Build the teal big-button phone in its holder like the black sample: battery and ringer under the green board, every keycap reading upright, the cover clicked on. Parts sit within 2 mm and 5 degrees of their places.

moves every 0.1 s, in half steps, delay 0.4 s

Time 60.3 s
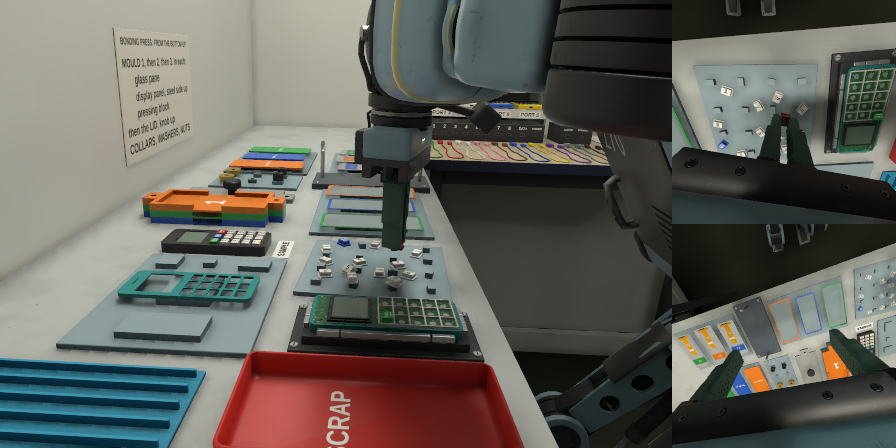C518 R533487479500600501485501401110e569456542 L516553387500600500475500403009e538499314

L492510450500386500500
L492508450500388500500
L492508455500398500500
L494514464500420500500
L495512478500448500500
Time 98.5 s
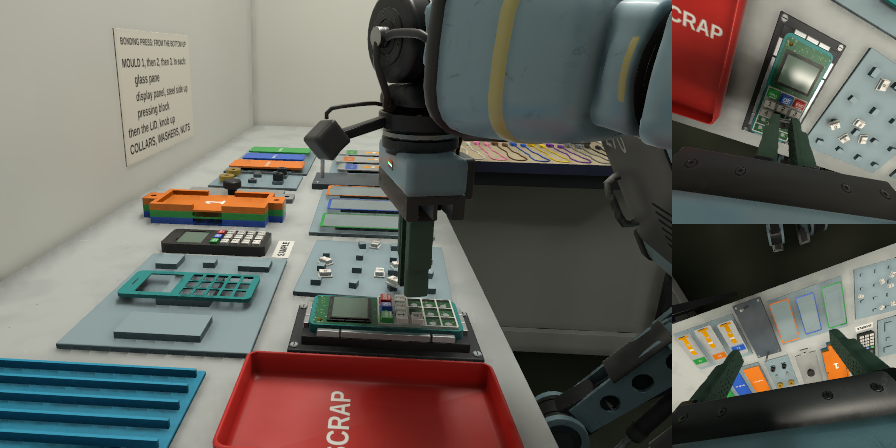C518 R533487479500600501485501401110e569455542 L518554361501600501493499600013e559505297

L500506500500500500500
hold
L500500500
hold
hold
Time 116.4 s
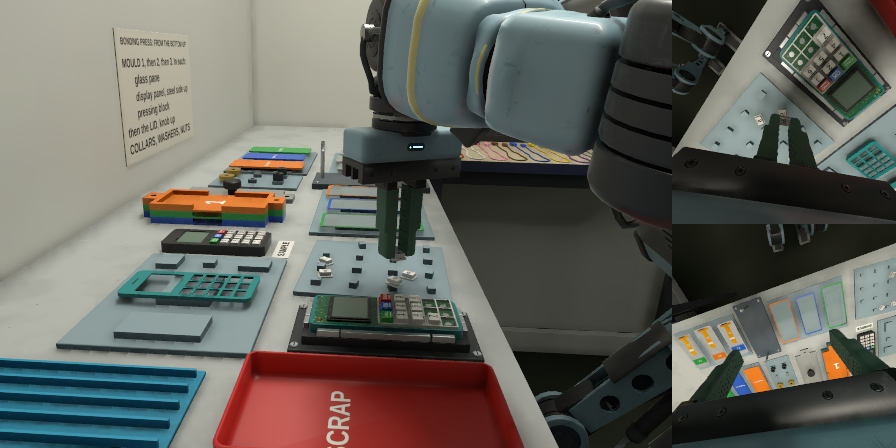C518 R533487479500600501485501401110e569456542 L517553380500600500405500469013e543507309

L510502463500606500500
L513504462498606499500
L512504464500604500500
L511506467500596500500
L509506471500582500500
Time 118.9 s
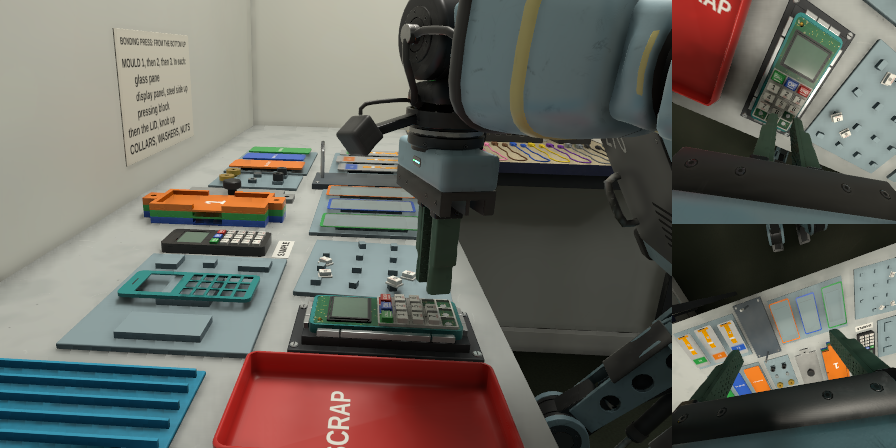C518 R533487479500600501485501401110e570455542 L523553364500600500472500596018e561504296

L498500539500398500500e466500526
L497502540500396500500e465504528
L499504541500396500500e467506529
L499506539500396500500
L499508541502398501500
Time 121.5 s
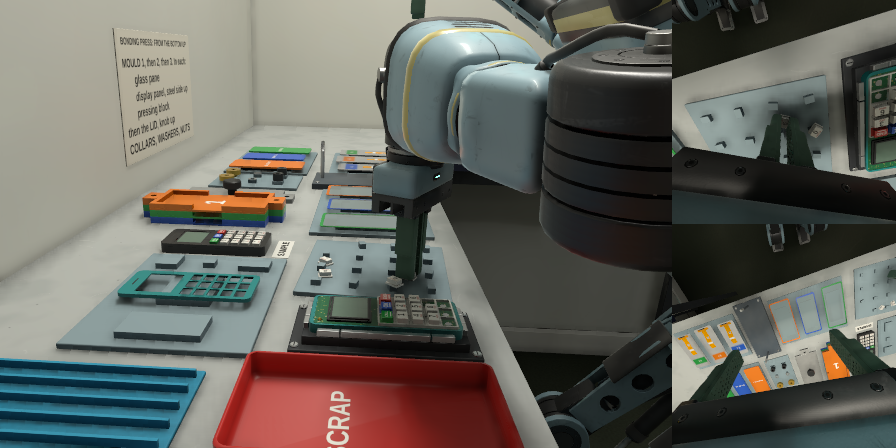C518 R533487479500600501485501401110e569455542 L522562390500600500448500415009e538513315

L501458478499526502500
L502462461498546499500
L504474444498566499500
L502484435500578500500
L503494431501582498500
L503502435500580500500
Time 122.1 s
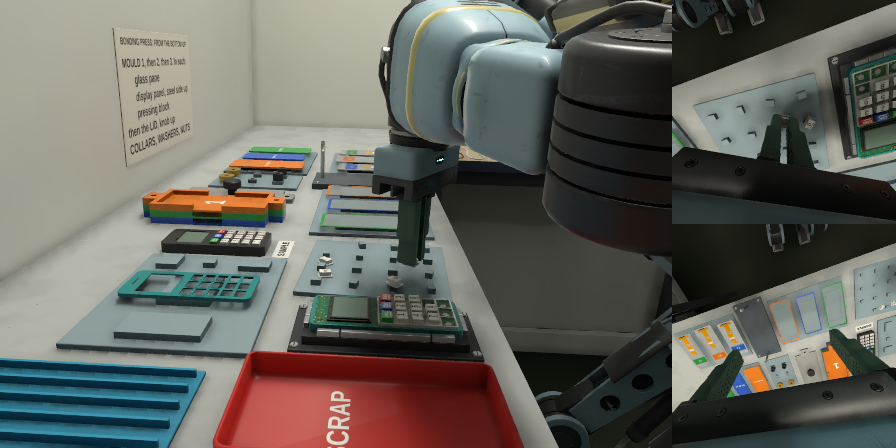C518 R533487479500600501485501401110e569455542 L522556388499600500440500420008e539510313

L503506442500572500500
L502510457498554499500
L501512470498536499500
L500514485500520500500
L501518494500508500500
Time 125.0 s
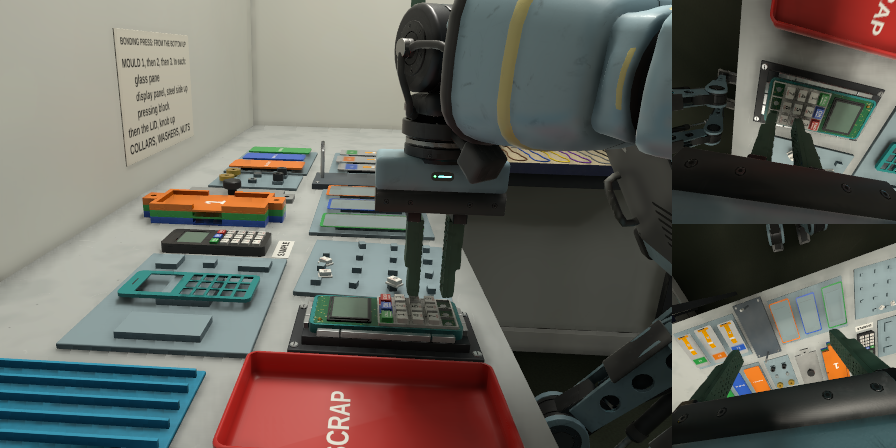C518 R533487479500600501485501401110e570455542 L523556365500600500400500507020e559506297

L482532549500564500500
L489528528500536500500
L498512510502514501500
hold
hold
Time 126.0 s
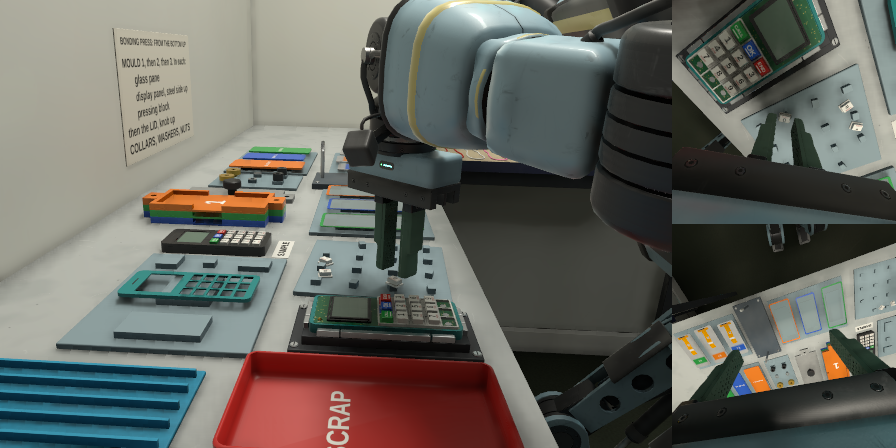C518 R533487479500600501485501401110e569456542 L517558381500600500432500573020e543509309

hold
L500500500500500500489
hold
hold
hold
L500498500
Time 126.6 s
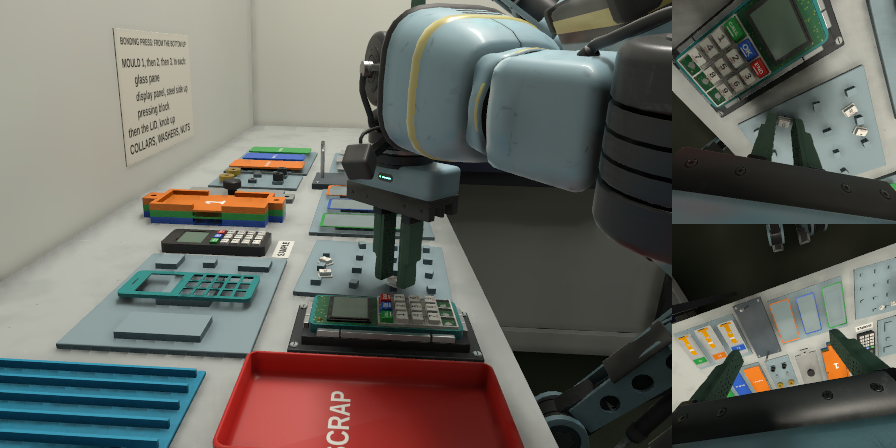C518 R533487479500600501485501401110e569456542 L517561381500600500431500573020e543511309

L500486500
L501476498500496500500
L503472493498480499500
L506474487498460499500
L508478477500434500500
L511484472500414500500e524486476
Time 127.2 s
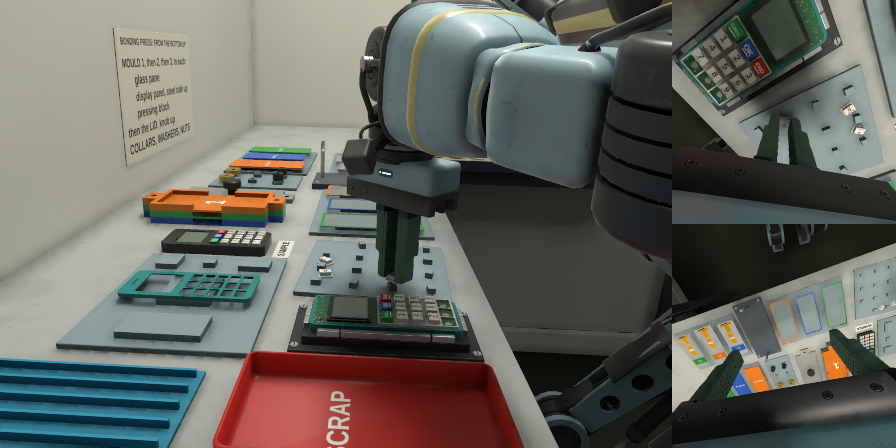C518 R533487479500600501485501401110e569456542 L517559381500600500431500573013e543510309

L514490469500404500500e527486475
L514492469500404500500e529490476
L515496467500402500500e531494477
L514498469500404500500e530494479
L514502469500404500500e532496478
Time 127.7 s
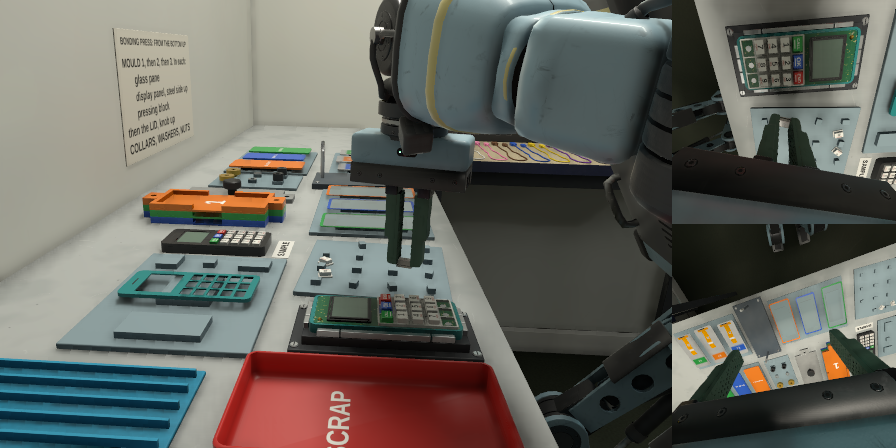C518 R533487478500600501485501401110e569456542 L519553376500600500404500526013e546507306

L512502468500404500500e535494477
L512502468500402500500
L514504469501404498500
L513506473501412498500
L511508476500426500500
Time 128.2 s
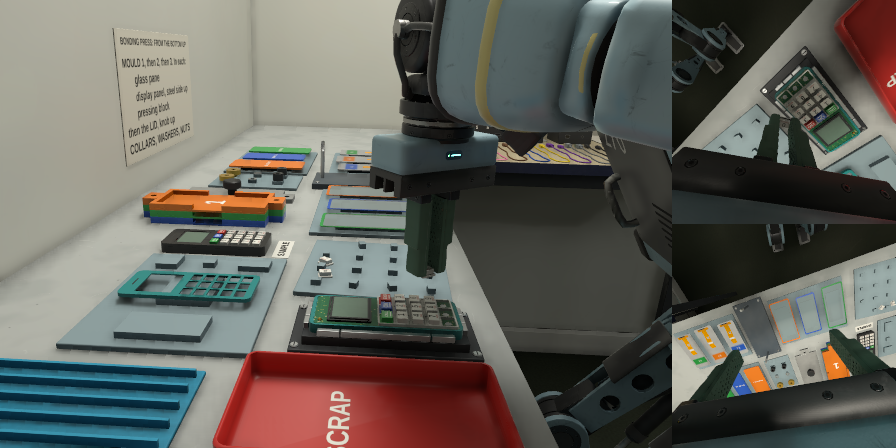C518 R533487479500600501485501401110e569455542 L523552368500600500419500441013e555505299

L508508482500446500500
L505510489500466500500
L500514496500484500500
L500518500
L500514500
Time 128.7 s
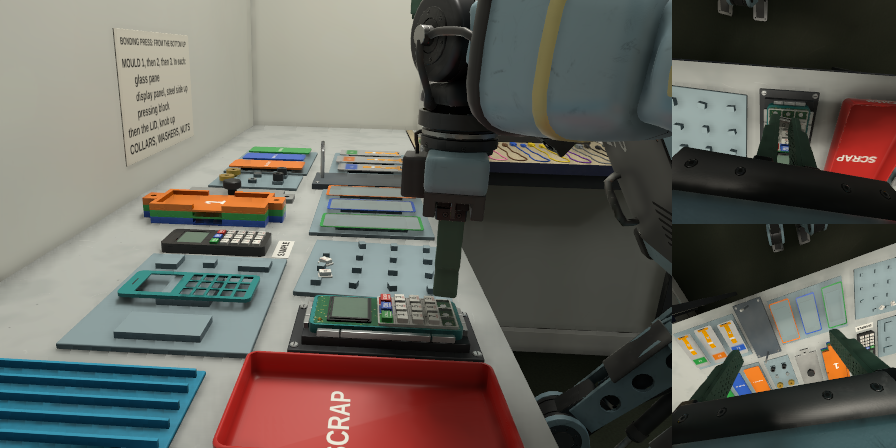C518 R533487479500600501485501401110e570455542 L526554361500600500484500401013e563504294

hold
hold
hold
hold
L497500501
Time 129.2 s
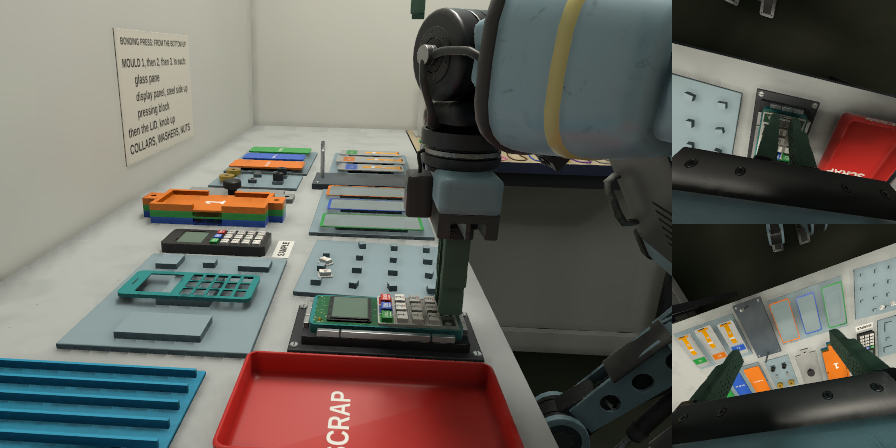C518 R533487479500600501485501401110e570455542 L526557360500600500495500400013e565505293

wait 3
L500500500499500502510
L500500500499500502508
hold
hold
L500496500
L500490500
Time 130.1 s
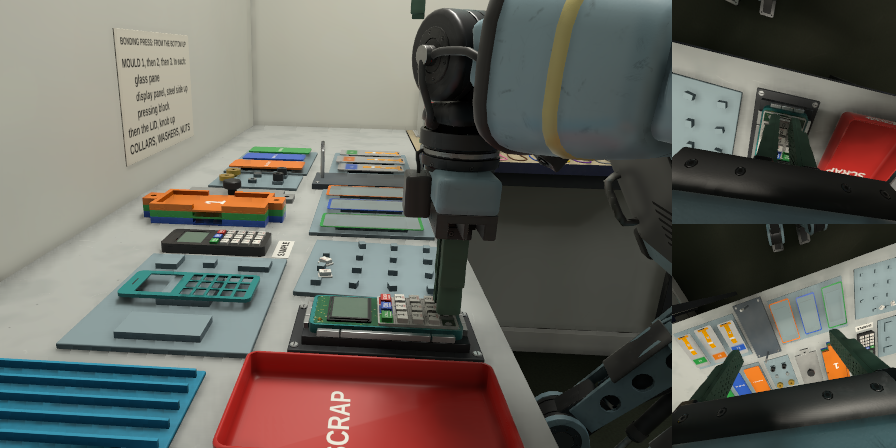C518 R533487479500600501485501401110e570455542 L526557360500600500494500400017e565505293

L492482507500510500500
L481480522500528500500
L464484540501552498500e443504533
L446490559499576497500e424508546
L435494569500588500500e414508562
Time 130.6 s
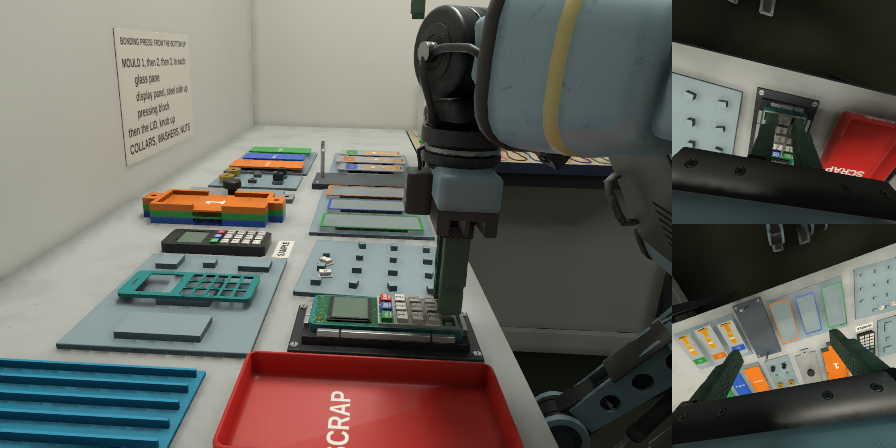C518 R533487479500600501485501401110e570455542 L526556360500600500494500400021e565505293

L433498573500594500500
L434502571499594502500
L433508573501594503500
L442520564500584500500
L455530550500566500500
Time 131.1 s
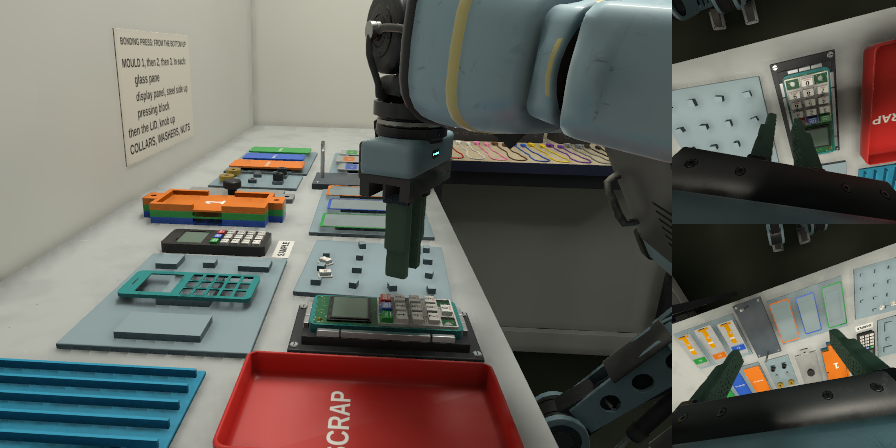C518 R533487479500600501485501401110e570455542 L515553371501600500445500417021e549506303

L472528531500542500500
L488516512e492500512
hold
L501500498501500503500
hold
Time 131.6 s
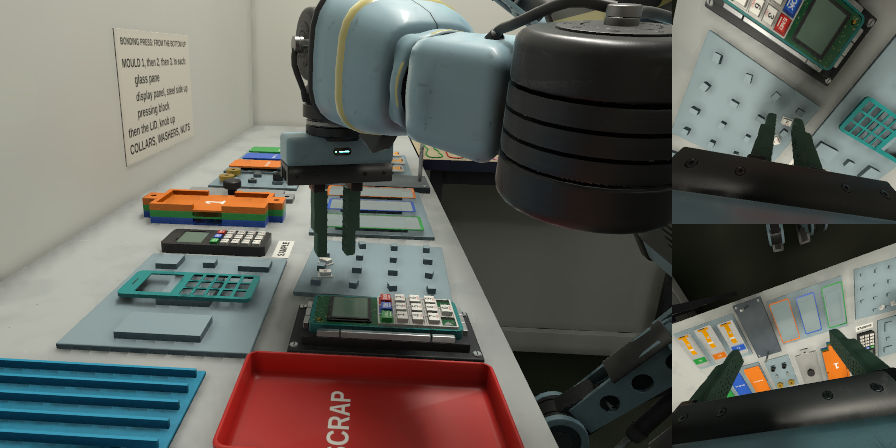C518 R533487479500600501485501401110e569455542 L499557389501600500402501479021e533510321

hold
L500510500
L500520500
L498522499
L498514499
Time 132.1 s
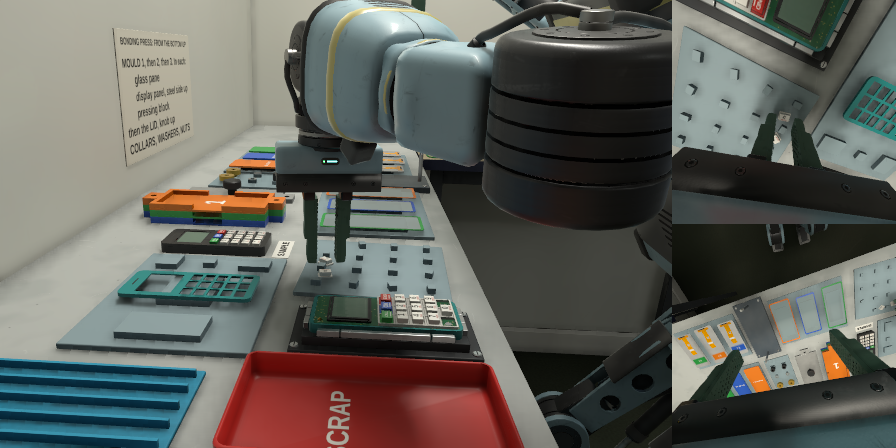C518 R533487479500600501485501401110e569455542 L498559390500600500401500487021e533510322

L500508500
hold
hold
hold
L500500500500500500489
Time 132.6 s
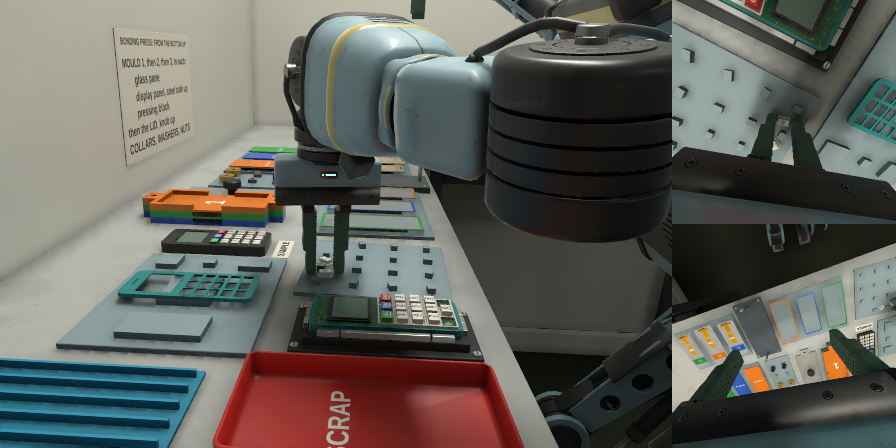C518 R533487479500600501485501401110e569455542 L498562390500600500401500487021e533512322

hold
hold
hold
L500492500
L500480500
L507468494500510500500
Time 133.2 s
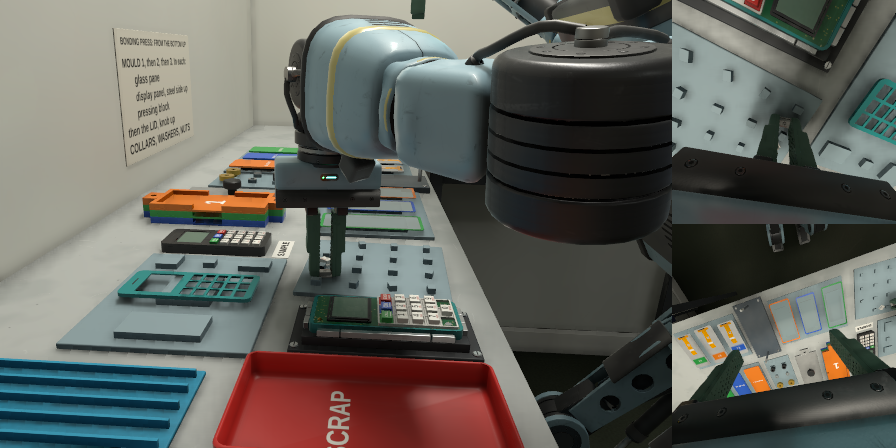C518 R533487479500600501485501401110e569455542 L498563390500600500401500487013e533512322

L518462484500532500500
L534462469500560500500
L550472455500584500500
L557482447500600500500e546482444
L561492444499606497500e550484444
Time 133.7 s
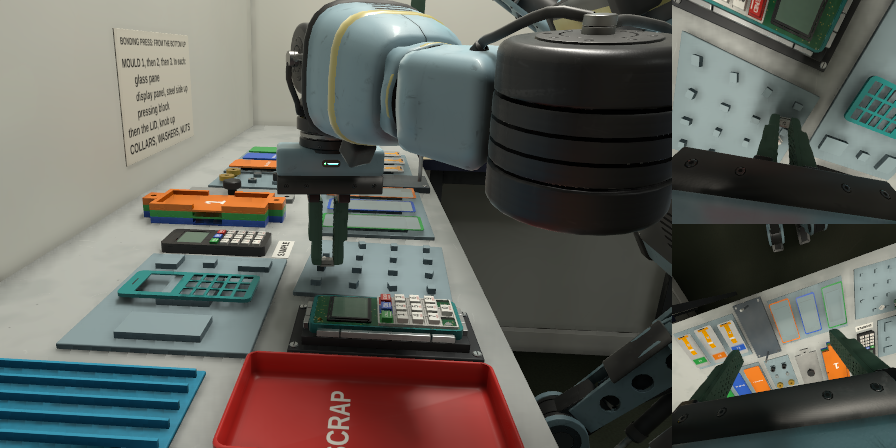C518 R533487479500600501485501401110e569455542 L499558389500600500400500493013e533511322

L558498445499604497500e556492445
L558502445498606499500e559494448
L555504448500600500500e562492452
L552508454501590498500e559494459
L538506465500570500500e547492469
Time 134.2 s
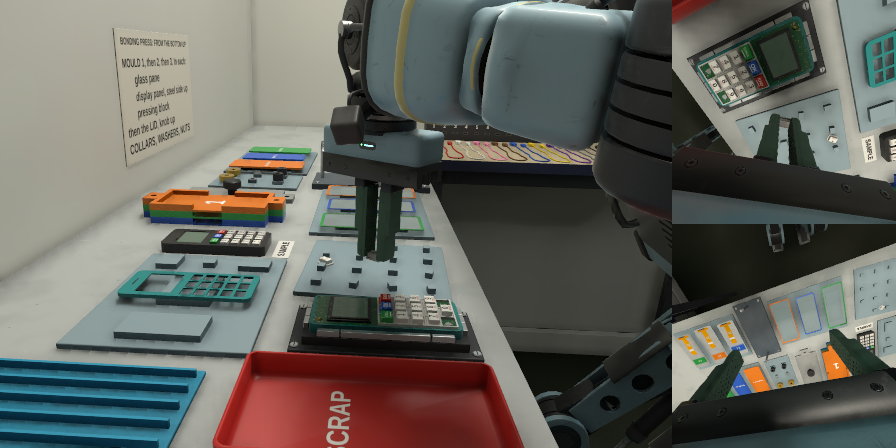C518 R533487479500600501485501401110e569456542 L512552377500600500428500569013e543506309

L526510477500546500500
L512512488500526500500
L506520496
L503518499
L500510500500500500500
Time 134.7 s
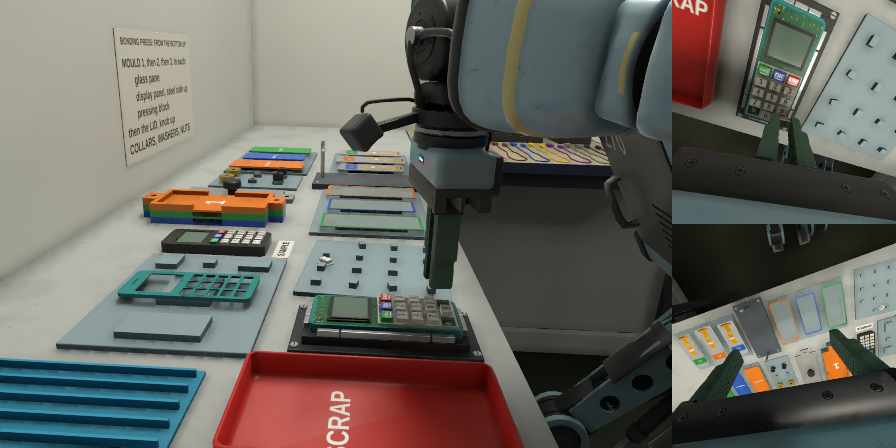C518 R533487479500600501485501401110e569456542 L525554365500600500498500600013e559505297

hold
hold
hold
L498500499
hold
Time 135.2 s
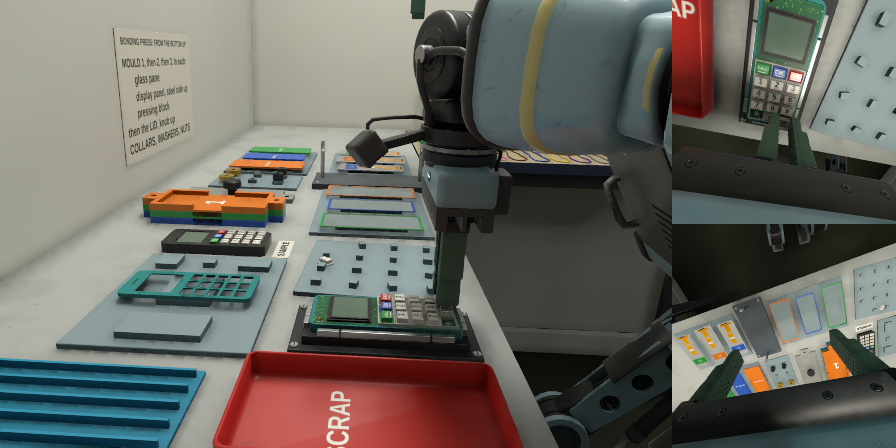C518 R533487479500600501485501401110e569456542 L527557364500600500505500600013e561505295

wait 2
L500500500498500499510
L500500500498500499508
L499500502500500500500
hold
L500496500
L500488500
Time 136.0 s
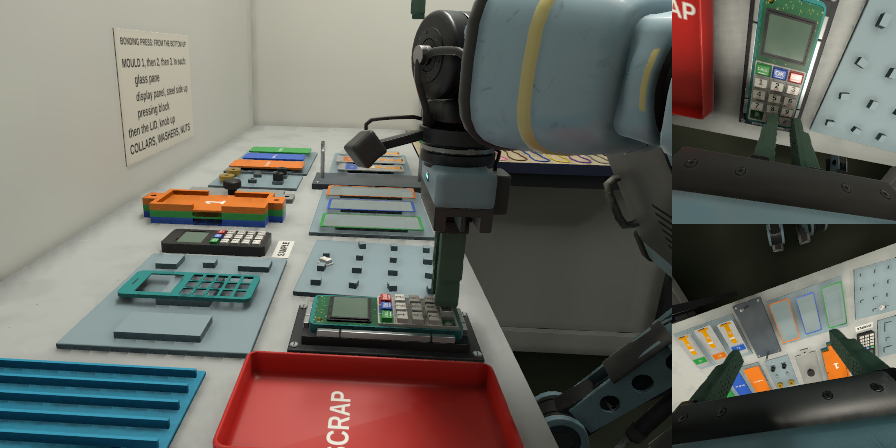C518 R533487479500600501485501401110e569456542 L526557364500600499505501600022e561505296

L490482511500490500500
L473480534500472500500
L449484562500448500500
L427490592500424500500
L415498608500410500500
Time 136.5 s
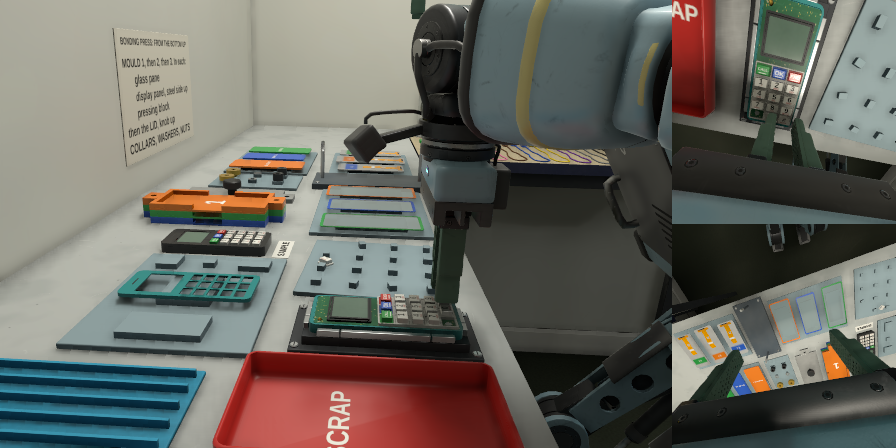C518 R533487479500600501485501401110e569456542 L526556364500600500504500600021e561505296

L411506611500404500500e404506608
L422518598499414502500e426506598
L440532578499434502500e451516578
L462534549502458501500
L482520520502480501500
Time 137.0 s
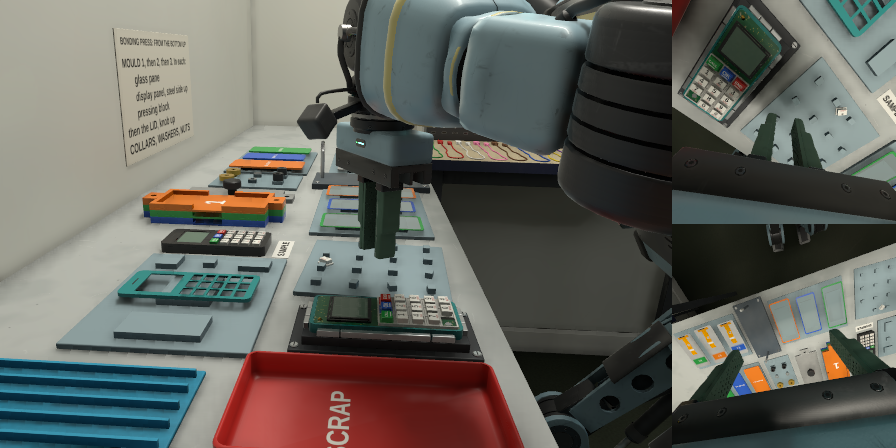C518 R533487479500600501485501401110e569456542 L509553385501600500446501584021e540508312

hold
hold
hold
L498508499
L498514499
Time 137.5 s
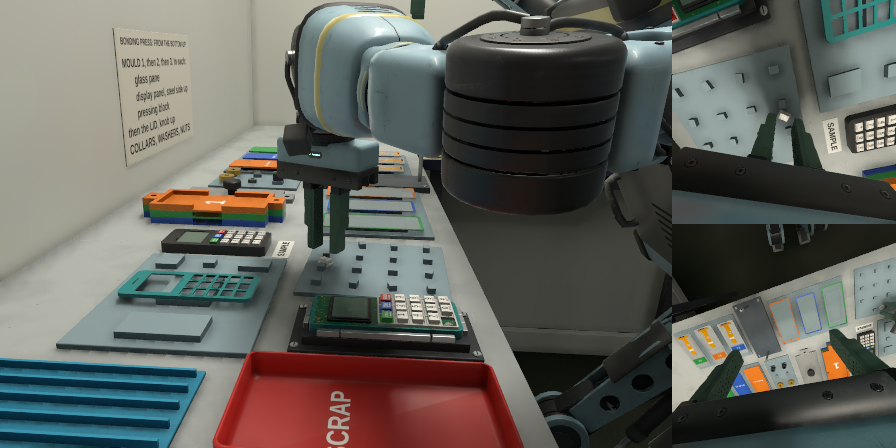C518 R533487479500600501485501401110e569455542 L498559400501600500416501554021e528510330

L498518499
L500518500
L500514500
hold
L500500500
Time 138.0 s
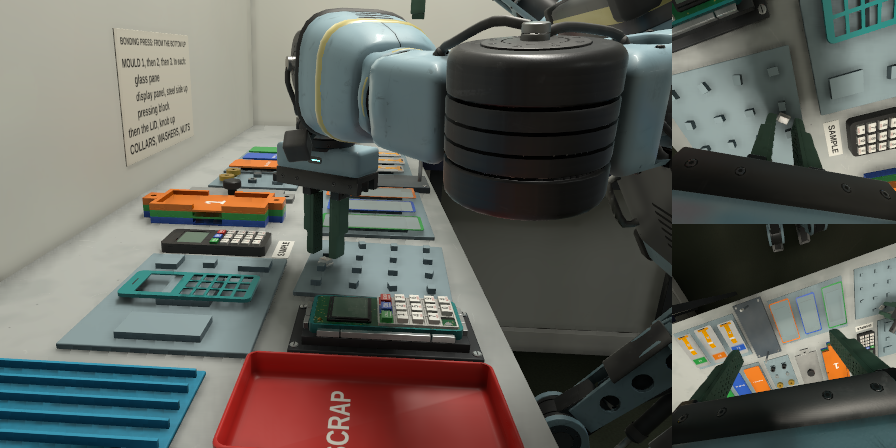C518 R533487479500600501485501401110e569455542 L498561400500600500416500554021e528511329

hold
L500500500500500500496
hold
L500500500500500500496
hold
L500500500500500500497
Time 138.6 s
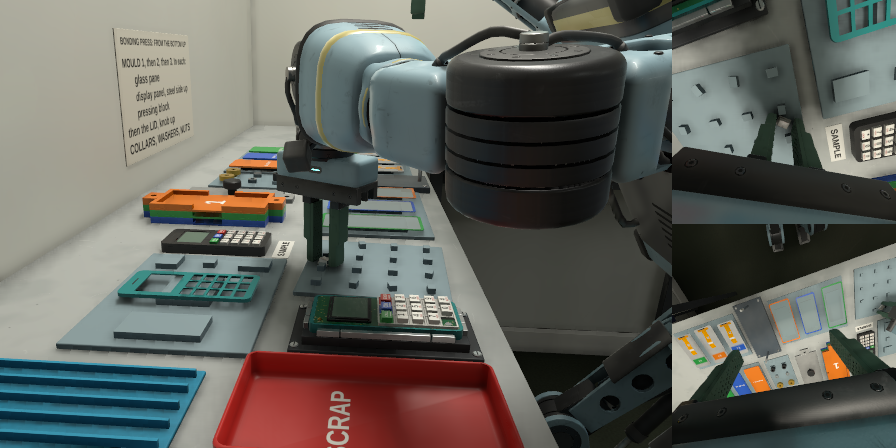C518 R533487479500600501485501401110e569455542 L498563400500600500416500554020e528512329

hold
L500500500500500500497
L500500500500500500497
L500500500500500500497
L500500500500500500497
L500496500500500500497
L500474500500500500497
L500454500500500500497
L500464500500500500497
L500486500500500500497
L500498500500500500497
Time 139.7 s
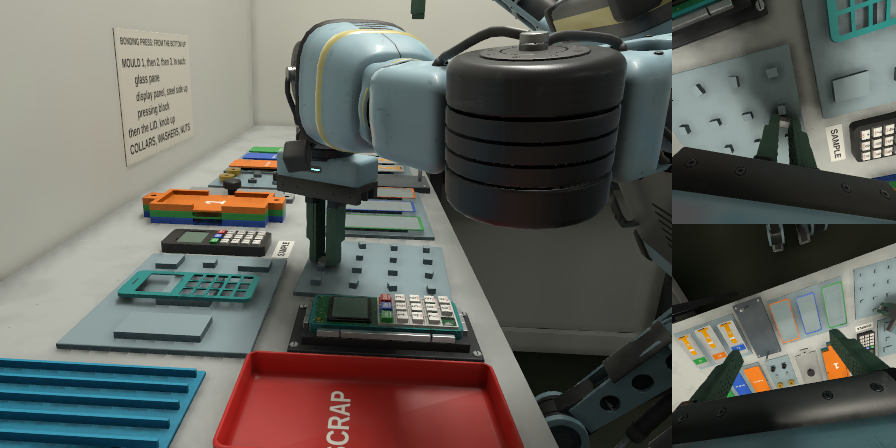C518 R533487479500600501485501401110e569455542 L498563399501600500416500554013e528512329

L500500500500500500497
L502500501500498500497
L511494501500482500497
L520494500500464500497
L522514499500454500497
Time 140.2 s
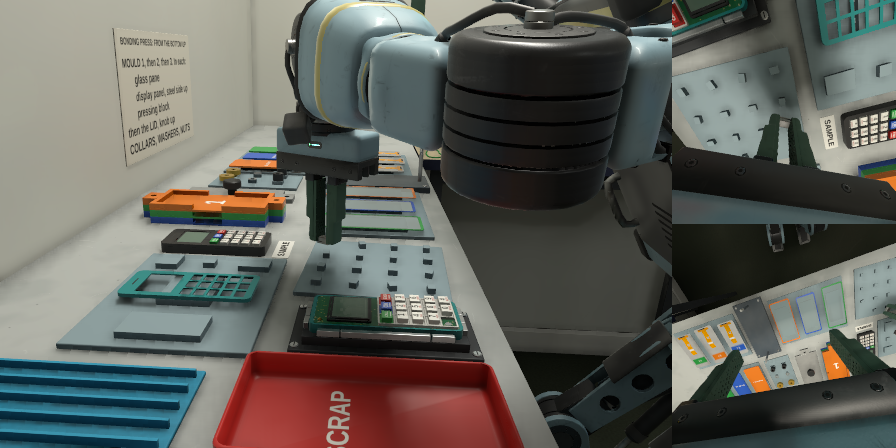C518 R533487479500600501485501401110e569455542 L497556399500600500416500554013e528510329

L521534498500456500497
L513528500500472500497
L504512500500490500497
L500500500500498500506
hold
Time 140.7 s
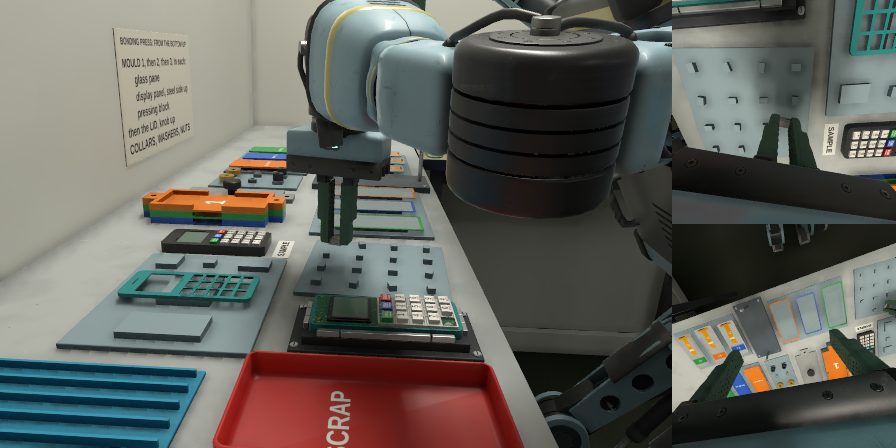C518 R533487479500600501485501401110e569455542 L501558400500600500405500530013e529511329

hold
L500502500
L500506500
L500510500
L498510499
L498510499
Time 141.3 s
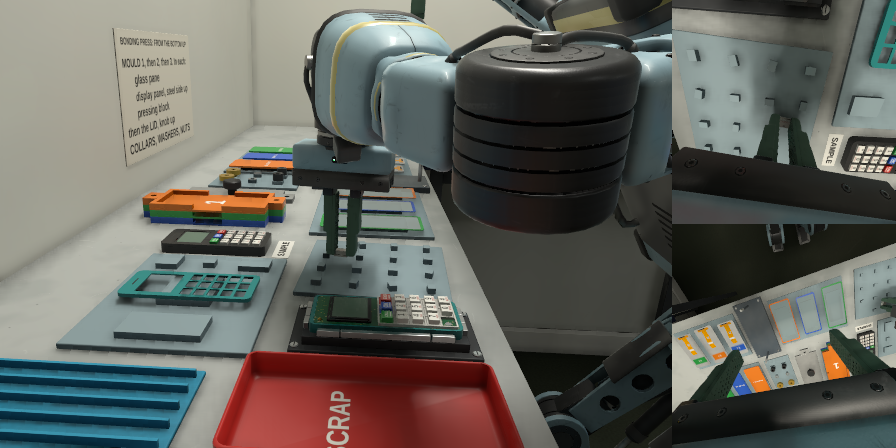C518 R533487479500600501485501401110e569455542 L502560400500600500402500522013e529513328

L500508500
hold
hold
L500500500500500500510
L500500500500500500508
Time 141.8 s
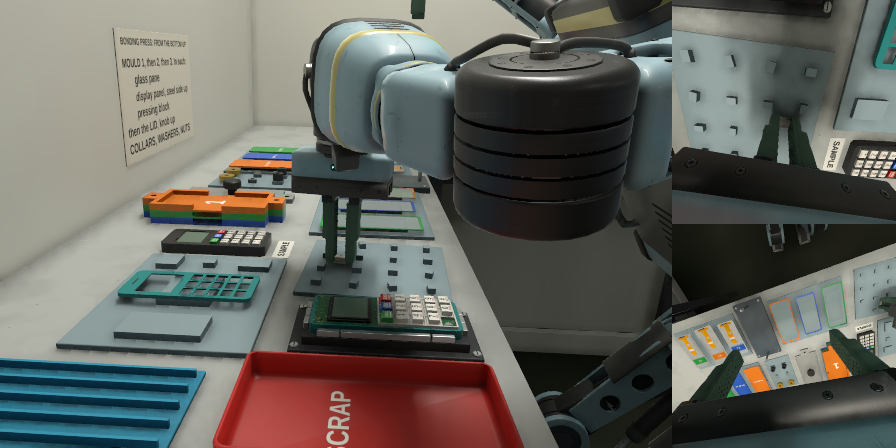C518 R533487479500600501485501401110e569455542 L502562399500600500402500522013e529514328

hold
hold
hold
L500494500e498488499
L500488500
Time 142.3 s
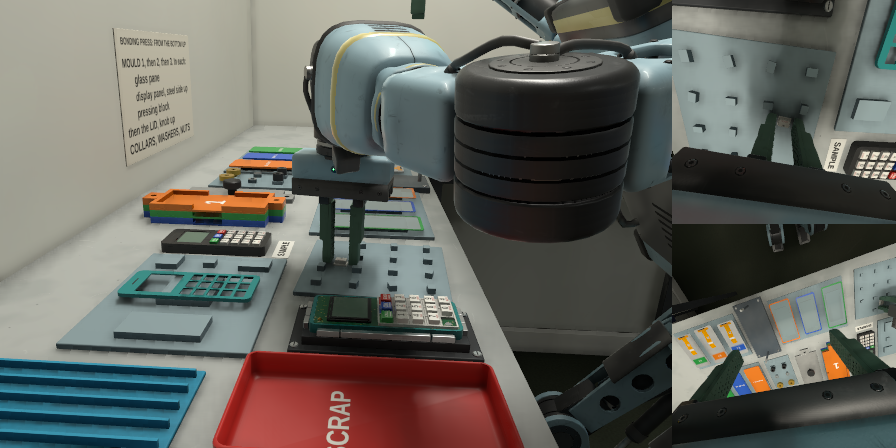C518 R533487479500600501485501401110e569455542 L502563399500600500402500522021e530514328

L500478500
L500472500
L500478500
L500490500
hold
hold
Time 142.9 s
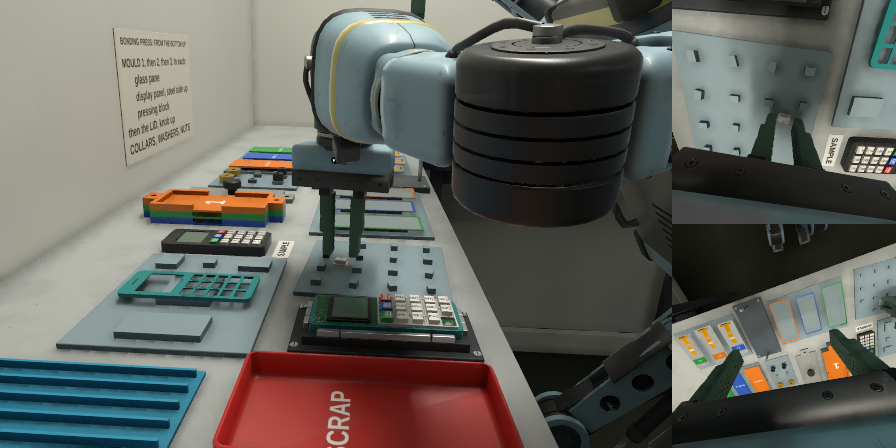C518 R533487479500600501485501401110e569456542 L502559399500600500402500522021e529512328

hold
L500504500
L503510499500502500500
hold
hold
hold
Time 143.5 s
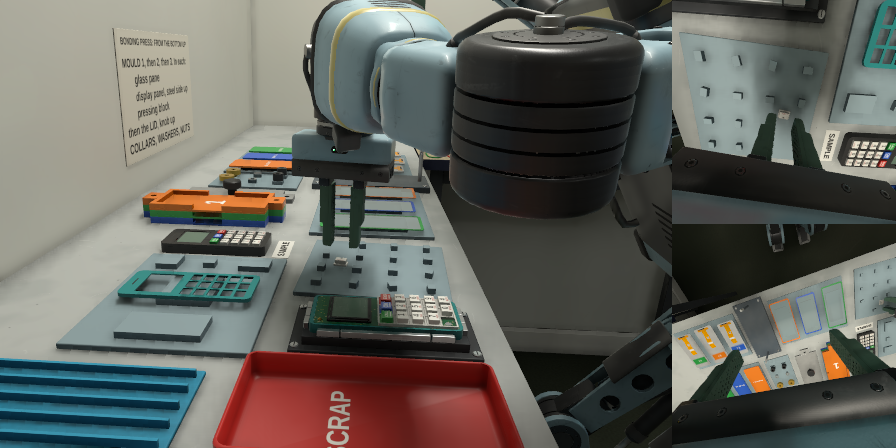C518 R533487479500600501485501401110e569456542 L502557399500600500402500522021e529510328

L497512501
L497522501
L500522500
L500514500
hold
L500502500
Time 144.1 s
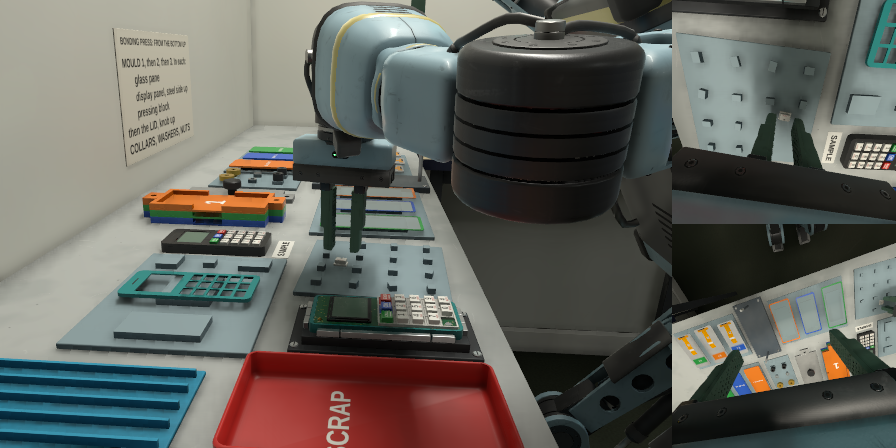C518 R533487479500600501485501401110e569455542 L502559399500600500403500523021e529511328

hold
hold
L500502500
hold
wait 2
L500500500500500500489
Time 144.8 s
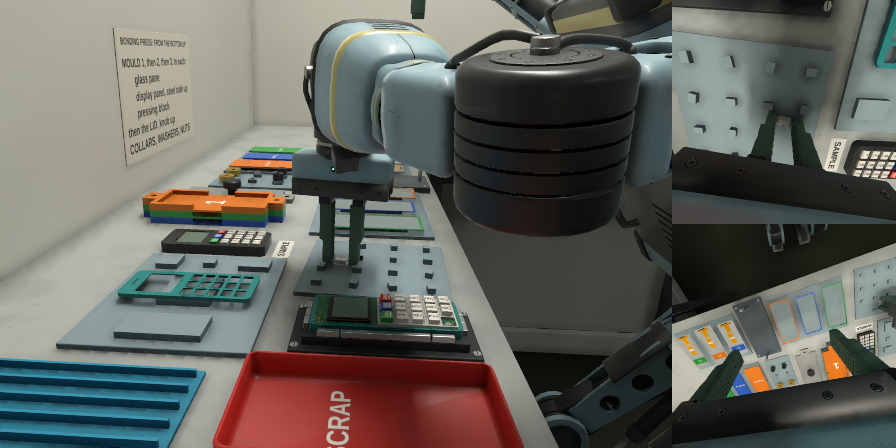C518 R533487479500600501485501401110e569456542 L502563399500600500403500523021e529513328

hold
hold
hold
L500494500
L500482500
L504468491500490500500
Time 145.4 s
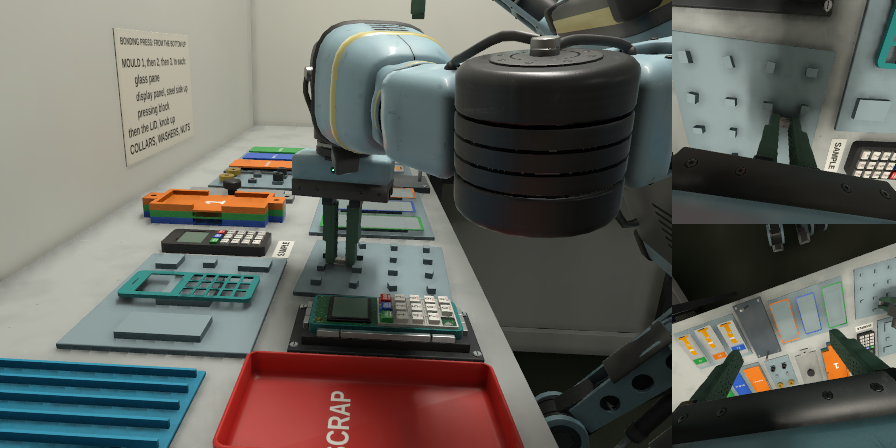C518 R533487479500600501485501401110e569456542 L502563399500600500403500523013e529513328

L514460474500472500500
L524462452500448500500
L536472433498424499500
L541482420499410497500e553484428
L545492417501406498500
L545496417500406500500
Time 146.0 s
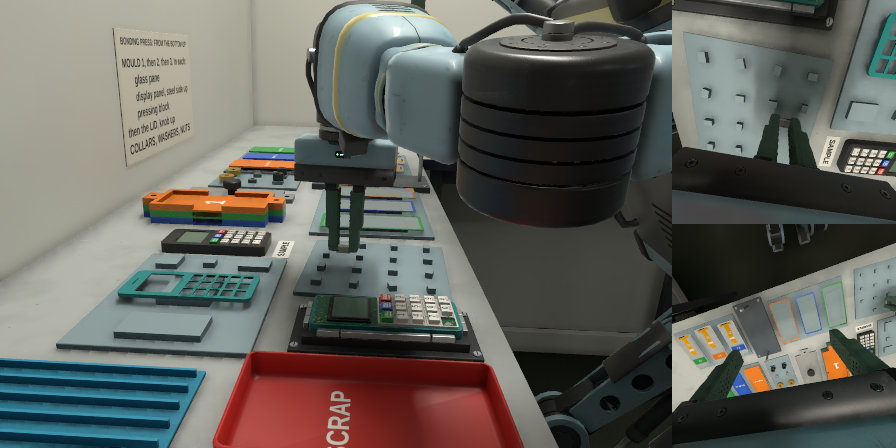C518 R533487479500600501485501401110e569456542 L504557397500600500401500514013e530511325

L545500417498406499500
L542504418500406500500
L542508418500404500500
L539512425500416500500
L530516444501436498500
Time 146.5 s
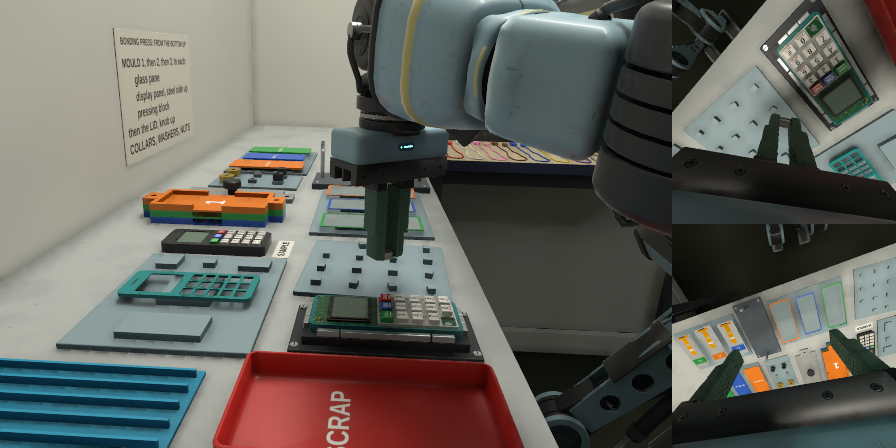C518 R533487479500600501485501401110e570455542 L514552377500600500421500439013e545508307

L519514465500458500500
hold
hold
hold
hold
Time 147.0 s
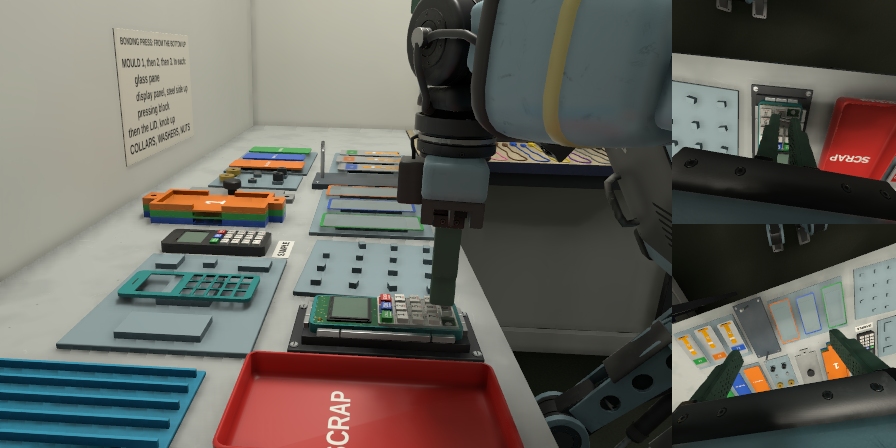C518 R533487478500600501485501401110e569455542 L525555357500600500486500401013e567504293

L498506499
L498512499
hold
hold
hold
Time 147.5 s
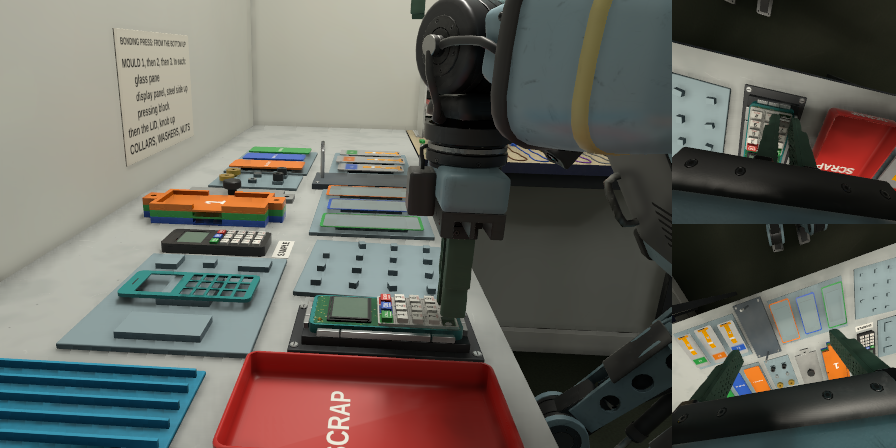C518 R533487479500600501485501401110e569455542 L526556355500600500494500400013e569504292

L500500500500500500540
L500500500500500500540
L500500500500500500540
L500500500500500500536
hold
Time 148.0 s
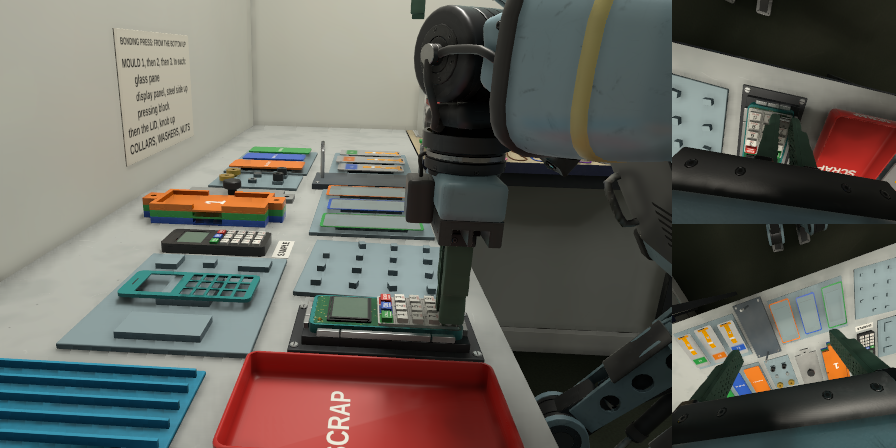C518 R533487479500600501485501401110e569455542 L526557355500600500494500400013e569504292

hold
hold
hold
L500496500
L500490500
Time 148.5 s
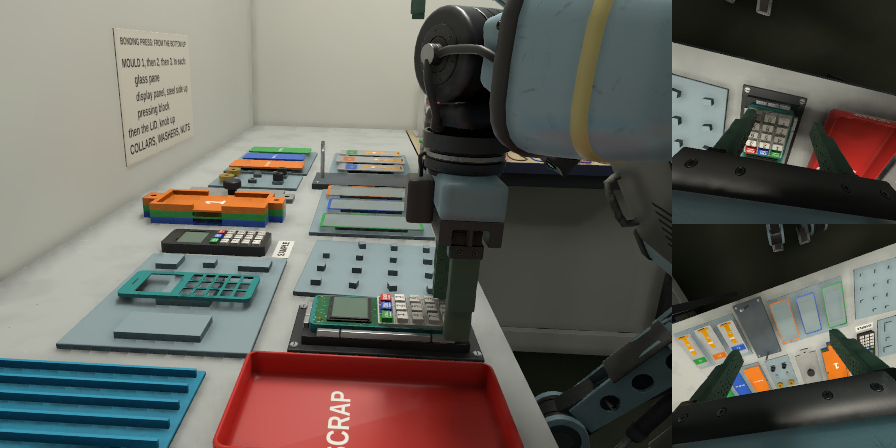C518 R533487479500600501485501401110e569455542 L526557355500600500494500400070e569504292

L500480500
L500470500
L500472500
L500486500
L500496500
hold
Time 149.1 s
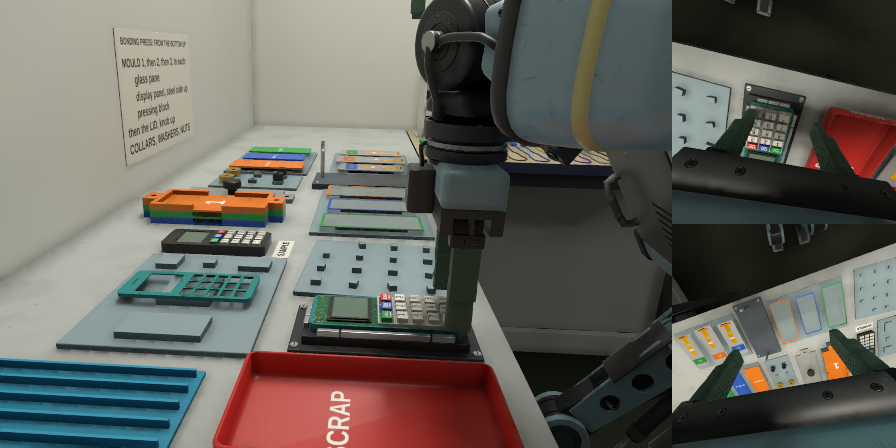C518 R533487479500600501485501401110e569455542 L526554355500600500494500400070e569504292

hold
L476500509
L448500518e451506526
L416500529e426508541
L393500536e414512553
L384500541e408512565
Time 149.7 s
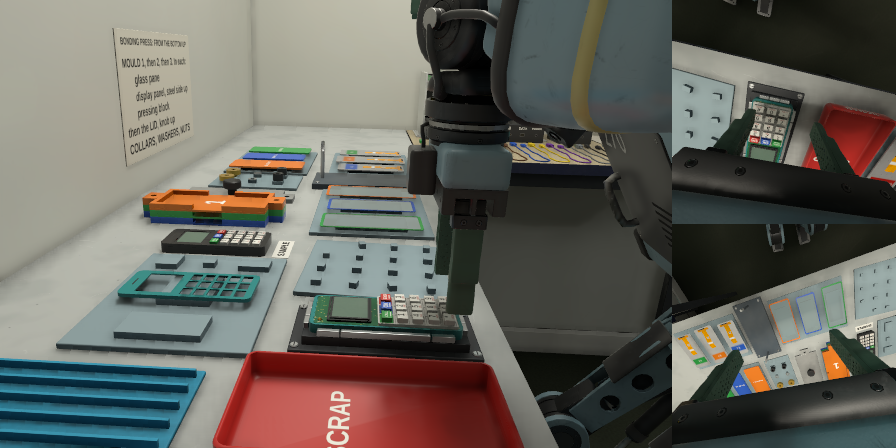C518 R533487479500600501485501401110e569455542 L526551355500600500494500400070e569503292

L383500543
L384502541
L382504540
L381510542
L384520541e436500591
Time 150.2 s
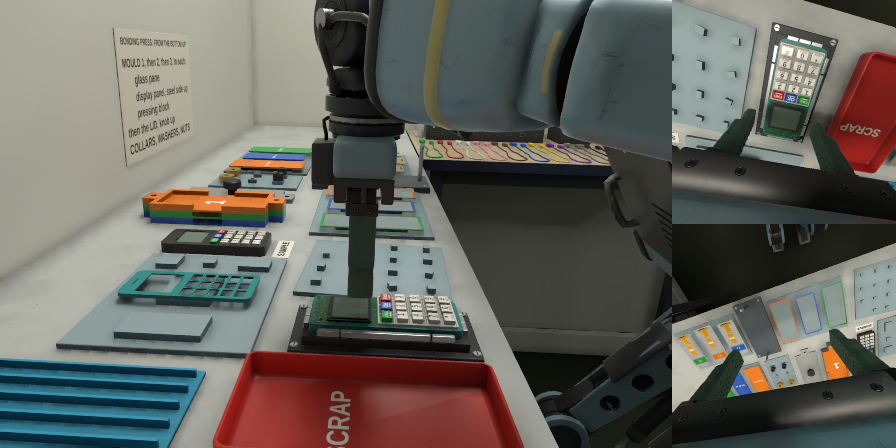C518 R533487479500600501485501401110e569455542 L503551363500600500494500400070e550506303

L407532534
L433538522499500502500
L465528510
L488510503
hold
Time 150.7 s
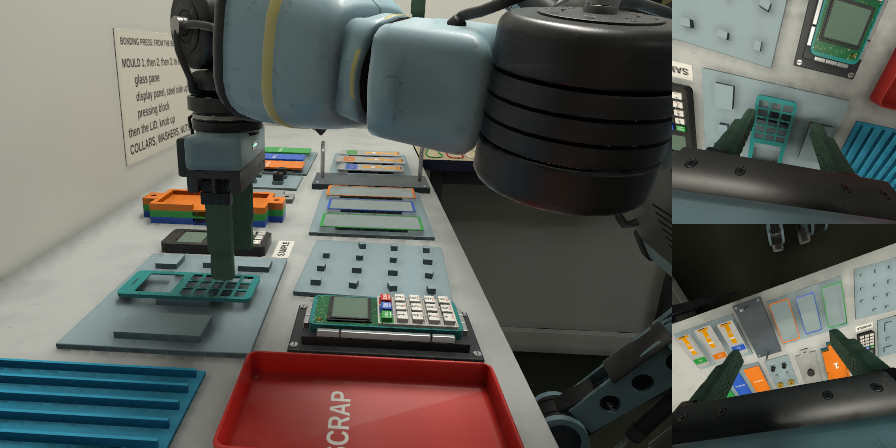C518 R533487479500600501485501401110e570455542 L472554374501600500494500400070e530508325

hold
L498512499
L498522499
L501518498500498500500
hold
